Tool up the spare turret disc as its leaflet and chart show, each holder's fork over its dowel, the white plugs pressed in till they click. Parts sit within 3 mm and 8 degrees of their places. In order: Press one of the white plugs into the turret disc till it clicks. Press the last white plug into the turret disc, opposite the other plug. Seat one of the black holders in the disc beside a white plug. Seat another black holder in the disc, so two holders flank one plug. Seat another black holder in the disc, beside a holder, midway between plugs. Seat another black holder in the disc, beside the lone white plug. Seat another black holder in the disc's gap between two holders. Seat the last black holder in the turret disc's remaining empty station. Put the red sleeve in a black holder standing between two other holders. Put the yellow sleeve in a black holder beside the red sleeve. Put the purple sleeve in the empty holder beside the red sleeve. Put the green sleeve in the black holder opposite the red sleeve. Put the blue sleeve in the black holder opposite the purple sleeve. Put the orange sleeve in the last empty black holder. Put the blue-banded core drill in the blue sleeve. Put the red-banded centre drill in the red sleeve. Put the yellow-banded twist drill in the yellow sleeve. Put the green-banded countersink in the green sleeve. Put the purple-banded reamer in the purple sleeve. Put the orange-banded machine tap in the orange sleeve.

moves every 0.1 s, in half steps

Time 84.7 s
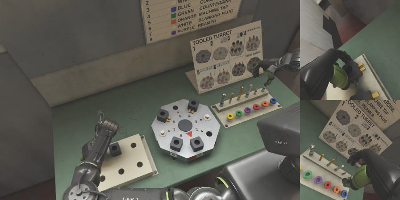C552 R607681419500600500465500594048t515515624i524578625m506578625r490540566l478539559e685652367 L416714348500600500594500534053t515487624i524419626m506419626r490459566l479461560e440644283

Lt500492500i500503500m500504499r500500499l500500499
Lt499500500i500501500m500501500l501500500
Lt500493499i500505499m500505499l500500499
Lt500496500i500505500m500505500l500500501
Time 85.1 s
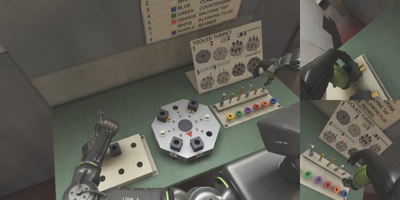C552 R607681419500600500465500594048t515515624i524578625m506578625r490540566l478539559e685652367 L416714348500600500594500534046t515483624i524421625m506422625r490460566l479461559e440644283

Lt500496500i500505500m500505500
Lt500502500i500505500m500501500
Lt500499500i500501500
Lt501488498i499505499m500506498r500500499l501500498
L504496498t502477495i499510498m500511497r500500497
Lt502471492i499514497m499514496l501500497
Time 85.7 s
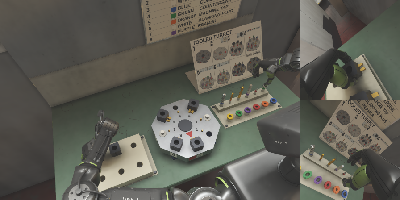C552 R607681419500600500465500594048t515515624i524578625m506578625r490540566l478539559e685652367 L416714348500600500594500534041t515481624i524424625m507424625r490460565l479461559e440644283

L502486499t502473493i499514497r500500497l501500497
L501470497t502472493i498516497m499515496r500500497
L502446499r500500497l501500497
L504426498t502472492r500500497
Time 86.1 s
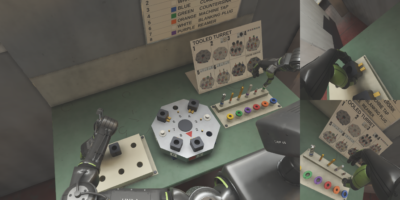C552 R607681419500600500465500594048t515515624i524578625m506578625r490540566l478539559e685652367 L416709348501600500594499534040t515481624i523425625m506425625r490460561l479461555e440643281

L510420502501504502500i499515497r500500497l500500498
L519426509500510500500
L534438522500518500500r499499498l500499498
L545452530500526500500
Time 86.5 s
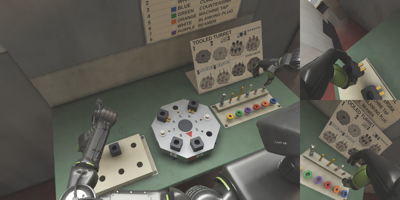C552 R607681418500600500465500594048t515515624i524578625m506578625r490540566l478539559e685652367 L420695350500600501596499527040t515481624i524425625m506425625r490460558l479461553e440640280

L549466530500532500500e502484510
L546476527500536500500r500499499l500499499e502488504
L541482523500538500500e502492499
L538486520500538500500e501496497
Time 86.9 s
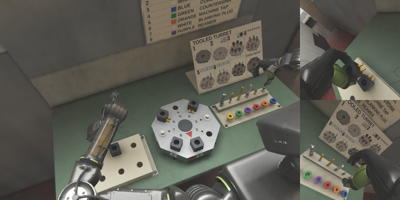C552 R607681419500600500465500594048t515515624i524578625m506578625r490540566l478539559e685652367 L429690357500600500600500501040t515481624i524425625m506425625r490459557l479459552e440638281

L535488519501536502500r500499499l500499499e500496496
L533488520500536500500
L535490519500536500500
L536490521502536499500
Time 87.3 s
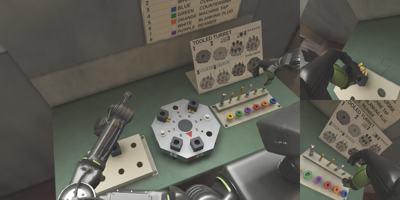C552 R607681419500600500465500594048t515515624i524578625m506578625r490540566l478539559e685652367 L437689361500600500596500473040t515481624i524425625m506425625r490458556l478458551e440638280

L536490521502536499500
L535490519502536499500
L535492519500538500500
L536492521500538500500
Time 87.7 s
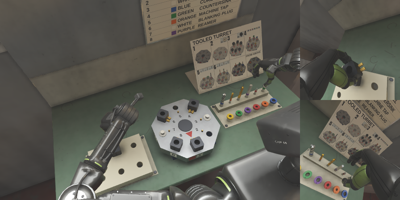C552 R607681419500600500465500594048t515515624i524578625m506578625r490540566l478539559e685652367 L444689366500600500585500447040t515481624i524425625m506425625r490458556l478458551e440638280

L536490521502536499500
L535488519502536499500
L535490519500536500500e501490502
L536490521500536500500
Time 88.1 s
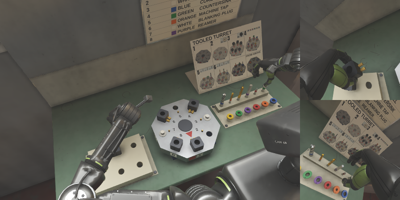C552 R607681419500600500465500594048t515515624i524578625m506578625r490540566l478539559e685652367 L452688371500600500566500425040t515481624i524425625m506425625r490458556l478458551e440637281

L536490521502536499500
L535490519502536499500t501472492r500499500
L535490519500536500500
L534490522500536500500
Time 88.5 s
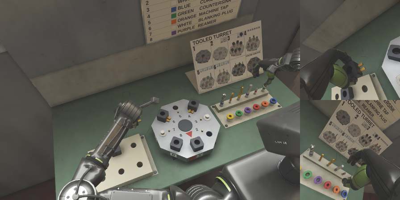C552 R607681419500600500465500594048t515515624i524578625m506578625r490540566l478539559e685652367 L459687376500600500543500410040t515481624i524425625m506425625r490457556l478458551e441637283

L536492521502538499500
L535490519502538499500
L535490519500536500500
L535490519500536500500e504488522
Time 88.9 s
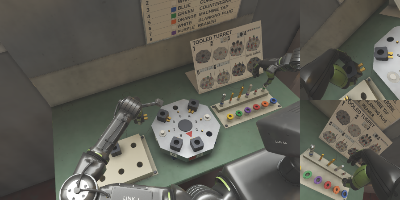C552 R607681419500600500465500594048t515515624i524578625m506578625r490540566l478539559e685652367 L467686381500600500516500401040t514481624i524426625m506425625r490457556l478458551e441636286

L535490519502536499500e505488524
L533490520502536499500
L535492519500536500500
L535492519500536500500
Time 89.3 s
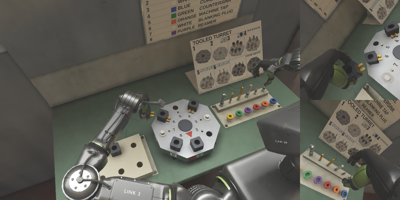C552 R607681419500600500465500594048t515515624i524578625m506578625r490540566l478539559e685652366 L474686386500600500488500401040t514481624i524426625m506425625r490457556l478458551e442635292

L536490521502536499500
L536490521502536499500
L535490519500538500500
L535490519500538500500
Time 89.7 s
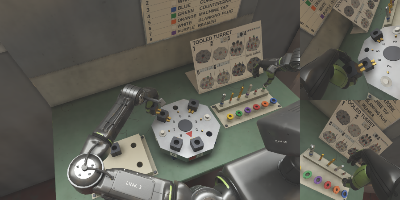C552 R607681419500600500465500594048t515515624i524578625m506578625r490540566l478539559e685652366 L482685391500600500460500408040t514481624i524426625m506425625r490457556l478458551e443635300

L535490519500536500500
L534492517500536500500e514502544
L533492520502536499500e516502543
L533490520502536499500e518506547
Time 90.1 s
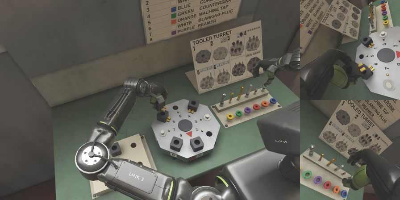C552 R607681419500600500465500594048t515515624i524578625m506578625r490540566l478539559e685652366 L489685396500600500437500423040t514481624i524426625m506425625r490457556l478458551e446636309

L535492519500536500500e520506548
L535494519500538500500e524506551
L538498520500538500500
L542498524502536499500
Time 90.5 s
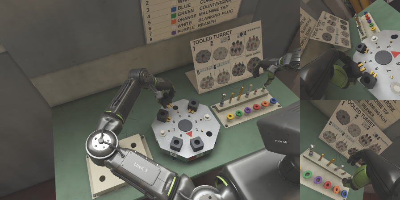C552 R607681419500600500465500594048t515515624i524578625m506578625r490540566l478539559e685652366 L497685402500600500417500444040t514481624i524426625m506425625r490457556l478458551e451638320

L548508528500534500500
L549518530500530500500
L539530522500520500500
L523536511500512500500
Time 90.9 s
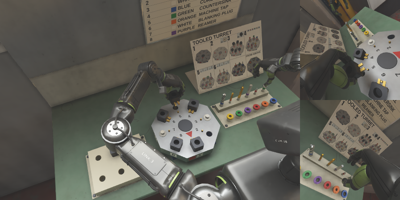C552 R607681419500600500465500594048t515515624i524578625m506578625r490540566l478539559e685652366 L507690408500600500407500463040t514481624i524426625m506425625r490457556l478458551e459642332

L510528502e510512513
L501514497e504504503
L498502496e502506504
Le504500503
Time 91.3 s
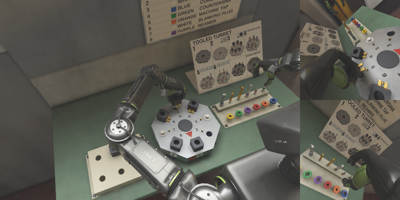C552 R607681419500600500465500594048t515515624i524578625m506578625r490540566l478539559e685652366 L509695409500600500406500466040t514481624i524426625m506425625r490457556l478458551e460645333

Re497500504
Lt503472492
L501490497502500499500
hold
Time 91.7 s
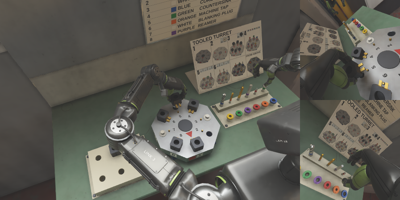C552 R607681419500600500465500594048t515515624i524578625m506578625r490540566l478539559e685652366 L509695409500600500406500465040t514481624i524426625m506425625r490457556l478458551e460644333

hold
L497496495
L497502493500498500500
L497510495
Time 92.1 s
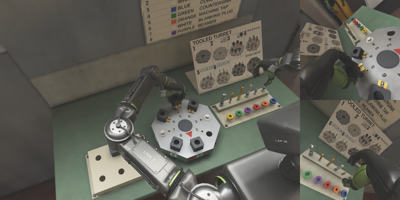C552 R607681419500600500465500594048t515515624i524578625m506578625r490540566l478539559e685652366 L508696409500600500406500465040t514481624i524426625m506425625r490457556l478458551e459644333

L498514496
L498520496
L500524496
L500526496
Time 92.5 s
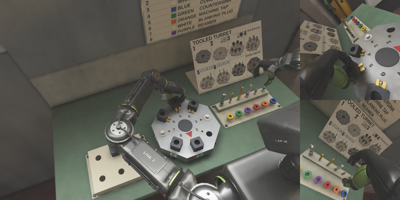C552 R607681419500600500465500594048t515515624i524578625m506578625r490540566l478539559e685652366 L508702409500600500406500465040t514481624i524426625m506425625r490457556l478458551e459647333

L501524497
L501516497
L498508496
L498502496
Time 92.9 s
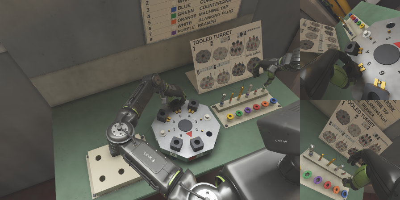C552 R607681419500600500465500594048t515515624i524578625m506578625r490540566l478539559e685652366 L508707409500600500406500465040t514481624i524426625m506425625r490457556l478458551e459650333

L500500496
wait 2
L500502496t503478495i499511498m500511497
Lt501493499i500504499m500504499
Lt500501500i500499500m500499500
Lt500503500i500497500m500497500
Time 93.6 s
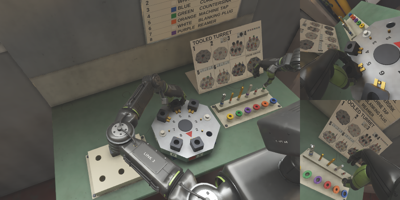C552 R607681419500600500465500594048t515515624i524578625m506578625r490540566l478539559e685652366 L508707409500600500407500464042t514482624i524425625m506425625r490457556l478458551e459650333

L498500496t500504500i500495500m500495500
Lt501510500i500489500m500489500r500502503l500501504
L499486498t501508500i500493500m500493500r500503504l500501503
L498474496t501505500m500497500r500501505l501502506
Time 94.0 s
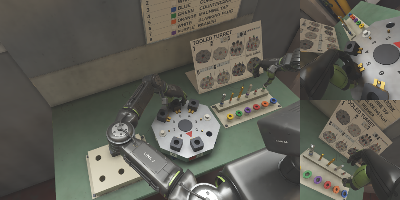C552 R607681419500600500465500594048t515515624i524578625m506578625r490540566l478539559e685652366 L508707409500600500406500465060t515490624i524416626m506415625r490459559l478459553e459650333

L498458496t501500500r500501503l500500503
L493450494t500499500l500500503
L479456483r500500502l500500502
L462470471r500500502e478484471
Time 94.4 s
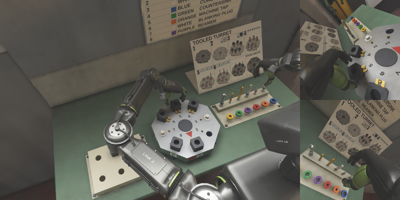C552 R607681419500600500465500594048t515515624i524578625m506578625r490540566l478539559e685652366 L507698407500600500406500465060t515491624i524416625m506416625r490460562l478460557e458646331

L442484456e466492456
L425496442r500500502l500500501e459500440
L416502438r500500502e459504431
L415502436e463508429
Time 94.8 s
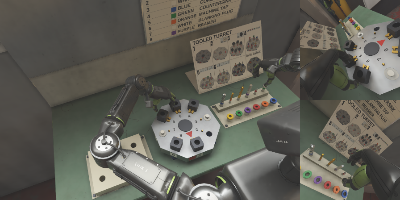C552 R607681419500600500465500594048t515515624i524578625m506578625r490540566l478539559e685653366 L491697396500600500407500464060t515491624i524416625m506416625r490460564l478460559e449645318

L415500436r500500502e468506431
L415502436l501501501e473506438
L415504436e478508438
L416502438500502500500e482504438
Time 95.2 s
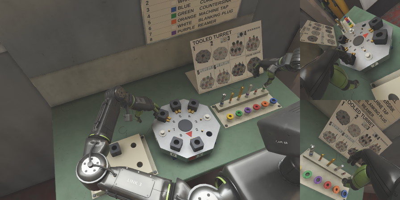C552 R607681419500600500465500594048t515515624i524578625m506578625r490540566l478539559e685652366 L472697382500600501406500465060t515491624i524416625m506416625r490460566l479461560e442647303

L415504436
L415502436
L416502438
L417504440
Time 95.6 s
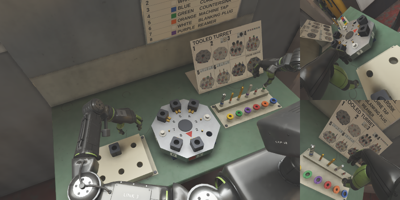C552 R607681419500600500465500594048t515515624i524578625m506578625r490540566l478539559e685652366 L453698368500600501406501465060t515491624i524416625m506416625r490460566l479461560e440649290

L419510441
L428518445e500504471
L447530458e499504483
L468540475e499506494
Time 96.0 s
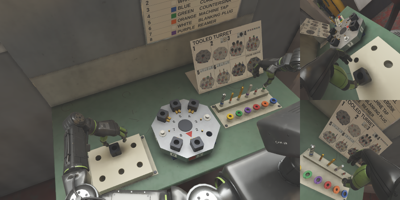C552 R607681419500600500465500594048t515515624i524578625m506578625r490540566l478539559e685652367 L438703357500600501406501465059t515491624i524416625m506416625r490460566l479461560e439650283

L485548487
L496548495
L502534499
L504518498
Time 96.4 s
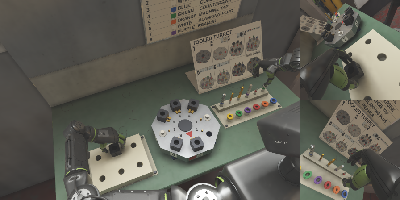C552 R607681419500600500465500594048t515515624i524578625m506578625r490540566l478539559e685652367 L436713355500600500406500465059t515491624i524416625m506416625r490460566l479461560e439652283

L502508499
hold
hold
hold
Lt500495500i500505500m500505500
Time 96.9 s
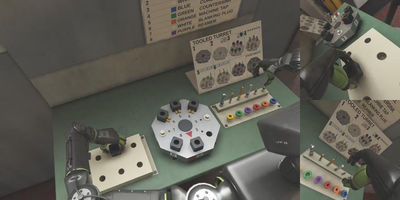C552 R607681419500600500465500594048t515515624i524578625m506578625r490540566l478539559e685652366 L436714355500600500406500465059t515490624i524416625m506416625r490460566l479461560e439653283

hold
Lt500495500i500505500m500505500
Lt500496500i500505500m500505500
Lt500496500i500505500m500505500
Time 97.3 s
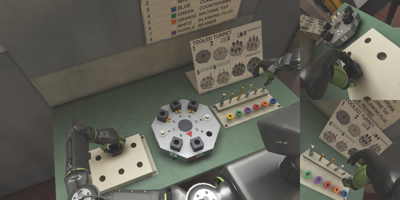C552 R607681419500600500465500594048t515515624i524578625m506578625r490540566l478539559e685652366 L436714355500600500406500465047t515485624i524422626m506423626r490460566l479461560e439653283

Lt500496500i500505500m500505500
Lt500496500i500505500m500501500
Lt500496499i500503499m500503499
Lt501485497i499507498m500508497r500500497l500500498
Lt502474494i499512497m500513496
L502492499t502472493i498514498m500514496l501500497
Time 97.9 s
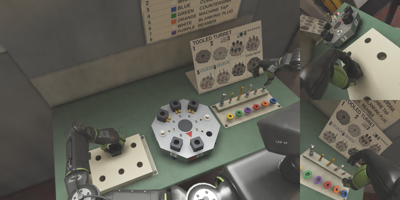C552 R607681419500600500465500594048t515515624i524578625m506578625r490540566l478539559e685652366 L436714355500600500406500465041t515482624i524426625m506425625r490460564l479461558e439653283

L502480499t502472493i499515498m500515496r500500497l501499497
L502460499i498515497
L504438498t502472492r500500497l500500498
L507426497t502471492r499500497l500500498
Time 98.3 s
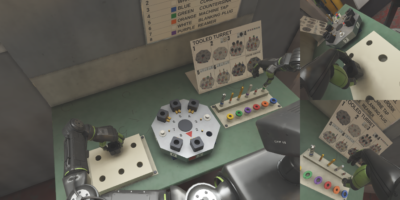C552 R607681419500600500465500594048t515515624i524578625m506578625r490540566l478539559e685652366 L436708355500600500406500465040t515482624i523426626m507426625r491460561l479460555e439651282

L513426499
L535436504500498500500i499514497m499514495r500499497l500499498
L561448507500494500500
L584460509500488500500e501490479
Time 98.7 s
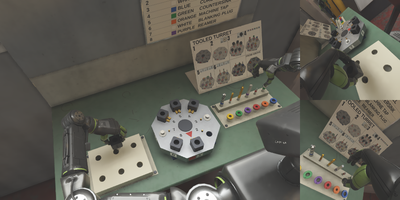C552 R607681419500600500465500594048t515515624i524578625m506578625r490540566l478539559e685652366 L443695356500600500407500463040t515482624i524426626m506426625r490459558l479460553e439649280

L597468510500482500500r499499498l500499498e501488479
L604474511500478500500
L604478511500476500500
L604480511502476499500t503471492r500498499
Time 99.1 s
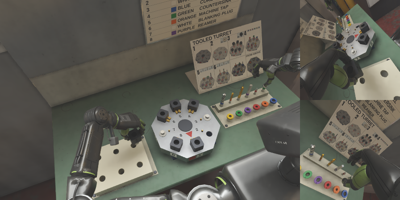C552 R607681419500600500465500594048t515515624i524578625m506578625r490540566l478539559e685652366 L464690359499600500414499449040t515482624i524426626m506426625r490458556l478459551e439647276

L603478512502476499500
L603478512502476499500
L604478511499476498500e500482529
L604478511499474498500e502478541
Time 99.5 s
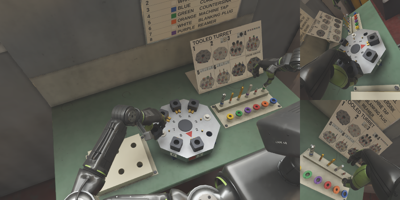C552 R607681419500600500465500594048t515515624i524578625m506578625r490540566l478539559e685652367 L487687362500600500424500435040t515482624i524426626m506426625r490457556l478459551e439645279

L603478512502474499500e504478551
L603480512502476499500e506472561
L603480512500476500500e514462577
L603480512500476500500e521460587
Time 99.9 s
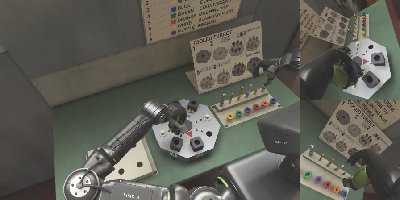C552 R607681419500600500465500594048t515515624i524578625m506578625r490540566l478539559e685652367 L510683366499600500438500422040t515482624i524426626m506426625r490457556l478459551e441639293

L602484510502474499500e533458595
L599492509501476497500e543458597
L596500508499478498500
L586512509500482500500
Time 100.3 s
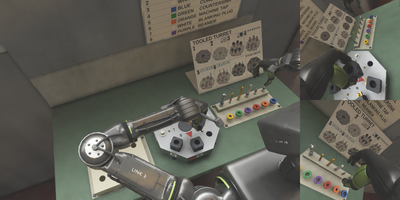C552 R607681419500600500465500594048t515515624i524578625m506578625r490540566l478539559e685652367 L532683368500600500452500412040t515482624i524426626m506426625r490457556l478459551e450630315

L570524507502488499500
L548534504501492497500
L527538501
L510534498500498500500
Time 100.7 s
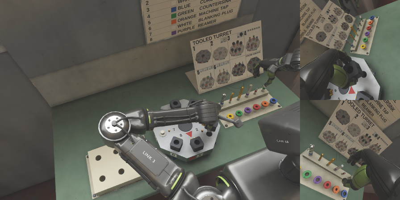C552 R607681419500600500465500594048t515515624i524578625m506578625r490540566l478539559e685652367 L544691370500600500458500409040t516482624i524426626m506426625r490457556l478459551e459632329

L503522496
L501508497
hold
L498496496
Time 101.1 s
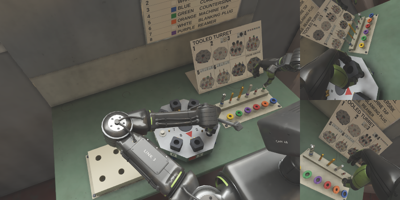C552 R607681419500600500465500594048t515515624i524578625m506578625r490540566l478539559e685652367 L545695370500600500458500409040t516482624i524426626m506426625r490457556l478459551e460634331

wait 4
L498494496
hold
L496494497
Le501492497
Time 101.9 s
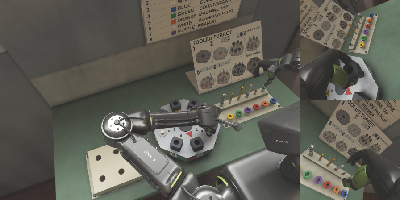C552 R607681419500600500465500594048t515515624i524578625m506578625r490540566l478539559e685652366 L544695370500600500458500409040t516482624i524426626m506426625r490457556l478459551e459634331

L498494496
L500494496
L500498496
L501502497
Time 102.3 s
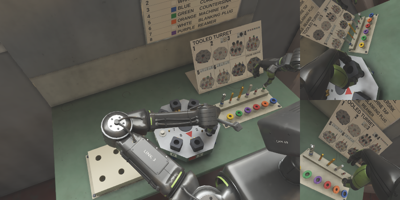C552 R607681419500600500465500594048t515515624i524578625m506578625r490540566l478539559e685652367 L544695370500600500458500409040t516482624i524426626m506426625r490457556l478459551e460634331

L501510497
L501514497
L498520496
L498524496
